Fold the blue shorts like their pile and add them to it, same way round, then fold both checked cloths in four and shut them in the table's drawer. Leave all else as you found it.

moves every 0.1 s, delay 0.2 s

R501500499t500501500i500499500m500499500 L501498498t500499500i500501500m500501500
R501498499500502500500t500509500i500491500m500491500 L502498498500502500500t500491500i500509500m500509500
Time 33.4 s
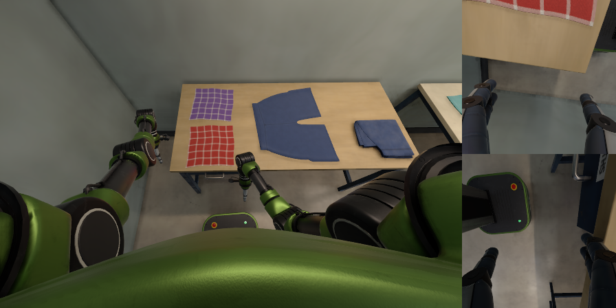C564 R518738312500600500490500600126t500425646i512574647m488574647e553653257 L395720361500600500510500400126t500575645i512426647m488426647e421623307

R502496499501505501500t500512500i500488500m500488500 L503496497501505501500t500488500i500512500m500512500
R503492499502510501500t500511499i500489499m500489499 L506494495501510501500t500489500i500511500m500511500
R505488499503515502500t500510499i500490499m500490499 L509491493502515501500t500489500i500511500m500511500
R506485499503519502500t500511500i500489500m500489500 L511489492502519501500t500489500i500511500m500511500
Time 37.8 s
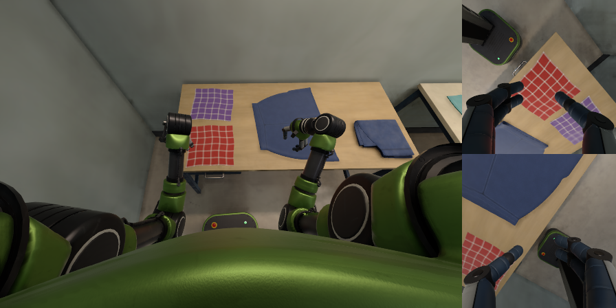C564 R571668351500600503561503421050t500466645i512533647m488533647e557652262 L445667347500600502440498580049t500534645i512468647m488468647e446652256

R514487517498518500500 L511488499498518501500
R511490514498515500500 L509491499498515500500
R508492511499512500500 L506493499499511500500
R504494506 L503495499500507500500
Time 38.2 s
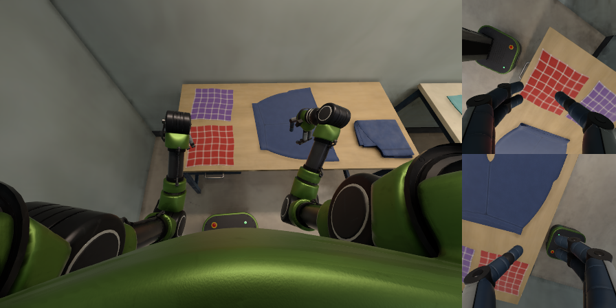C564 R576663357500600501541501409050t500466645i512533647m488533647e560651270 L449663347500600500459500591049t500534645i512468647m488468647e447652257

R501497502500504500500
L500499498
R500499499
hold
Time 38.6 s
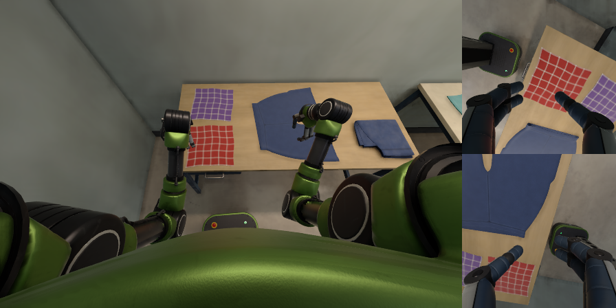C564 R577662359500600500535500406050t500466645i512533647m488533647e560651272 L450662347499600500465500594049t500534645i512468647m488468647e447652257

hold
hold
hold
R499499498 L500499498
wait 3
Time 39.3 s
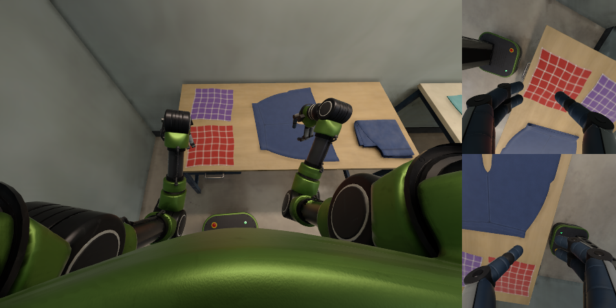C564 R577662359500600500535500406050t500466645i512533647m488533647e560651272 L450662347500600500465500594049t500534645i512468647m488468647e446652257

hold
B502498500
B506493500
B512486500
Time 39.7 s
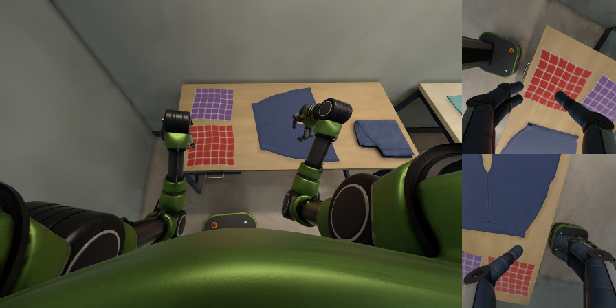C564 R577662359500600500535500406050t500466645i512533647m488533647e561651272 L451662347500600500465500594049t500534645i512468647m488468647e447652257

B518478500
L503500502 B524471500
B529466500
B534461500
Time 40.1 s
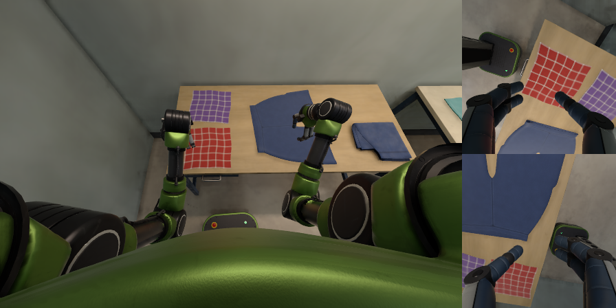C564 R578662360500600500535500406050t500466645i512533647m488533647e562651273 L451662347500600501465499594049t500534645i512468647m488468647e448652259

B537456500
B540452500
B542450500
R501499498 B544448500
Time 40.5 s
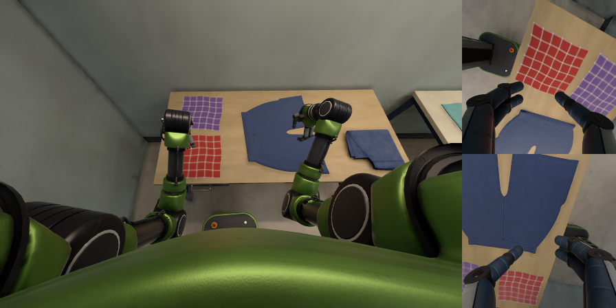C564 R577662359500600500535500406050t500466645i512533647m488533647e561651272 L450662347500600500465500594049t500534645i512468647m488468647e447652257

B545447500
B545447500
B543449500
B541451500
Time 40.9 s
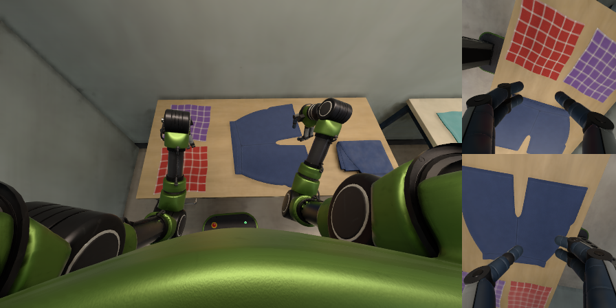C564 R577662359500600500535500406050t500466645i512533647m488533647e560651272 L450662347500600500465500594049t500534645i512468647m488468647e446652257

B539454500
B536458500
B531463500
B526469500
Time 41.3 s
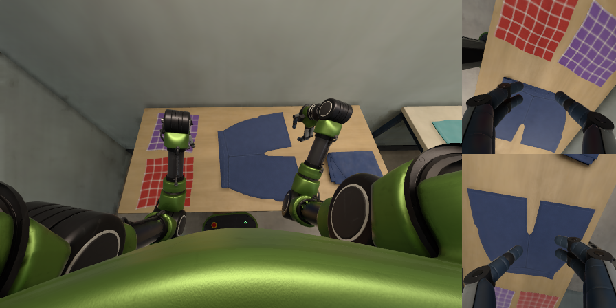C564 R577662358500600500535500406050t500466645i512533647m488533647e560651271 L450662346499600500465500594049t500534645i512468647m488468647e446652256

B521476500
B515482500
B509489500
hold
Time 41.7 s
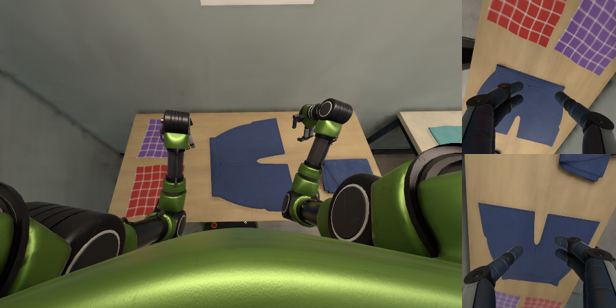C564 R576662358500600500535500406050t500466645i512533647m488533647e559651270 L450662346499600500465500594049t500534645i512468647m488468647e445652255

hold
hold
hold
hold
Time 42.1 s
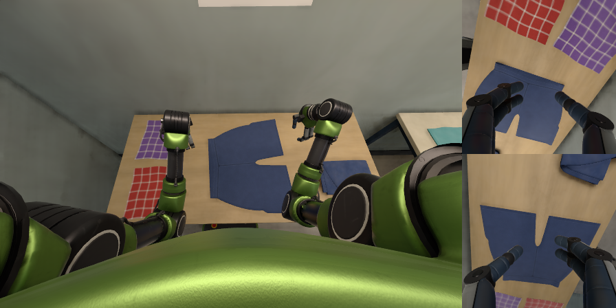C564 R577662359500600500535500406050t500466645i512533647m488533647e560651272 L450662346500600500465500594049t500534645i512468647m488468647e447652257

hold
R501502500 L501501500
R500505498e500506500 L500505498e500506500
R499511497e500513500 L499512497e500513500
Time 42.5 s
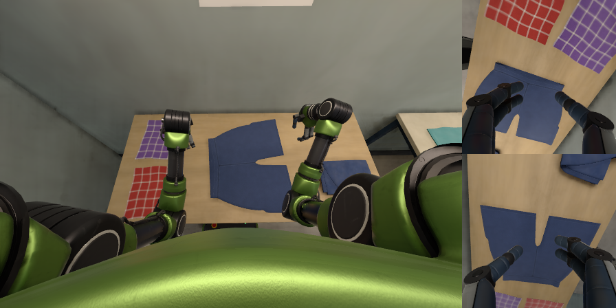C564 R577662359500600500535500406050t500466645i512533647m488533647e560651272 L450662346500600500465500594049t500534645i512468647m488468647e446652257

R498518498e500520501 L498519497e500521501
R499525499e500524500 L499525499e500524500
R499531500e499526498 L499531500e500526498
R500530499e499526498 L500530500e500526498
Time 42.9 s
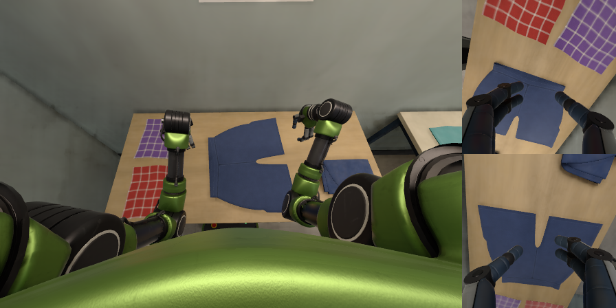C564 R577662359500600500535500406050t500466645i512533647m488533647e560651272 L450662346500600500465500594049t500534645i512468647m488468647e447652257

R500527499e500526499 L500527499e500526499
R500524498e500525501 L500525498e500525500
R499524498e500525501 L499525498e500525500
R499525498e500525500 L499526498e500525500
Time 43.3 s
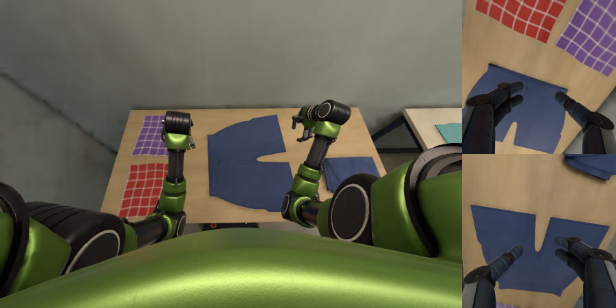C564 R577664359500600500535500406050t500466645i512533647m488533647e560650271 L450663346500600500465500594049t500534645i512468647m488468647e446651256

R499524499e500525501 L499524499e500525501
R500524499e500525501 L500524499e500525501
R500524499e500525501 L500524499e500525502
R500524499e500525501 L500524499e500525501
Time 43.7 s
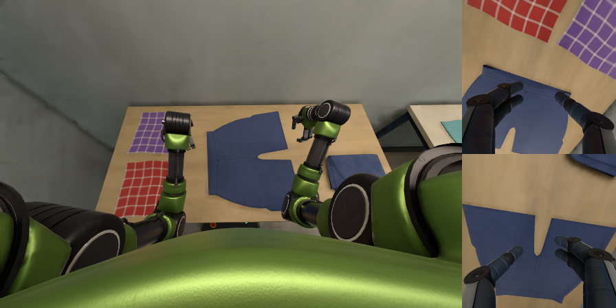C564 R577664359500600500535500406050t500466645i512533647m488533647e560651271 L450664346500600500465500594049t500534645i512468647m488468647e446652256

R500523499e500525501 L500523499e500525502
R499523499e500525502 L500523499e500525502
R499525499e500526501 L500525499e500526501
R499525499e500526501 L499526499e500526501
